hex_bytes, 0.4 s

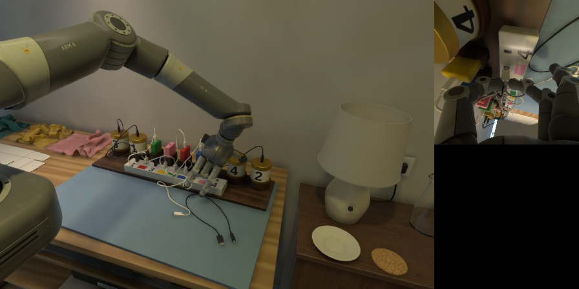R -22 530 843, -34 89 32, -34 20 -92, 9, tips 0 -19 159, 30 94 176, 0 13 161, -30 94 176. Base. Camera 627, 2 45 89, 100 -4 0

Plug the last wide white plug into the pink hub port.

7F981282B800800800FFF800800800800800800800800800800800800800800800
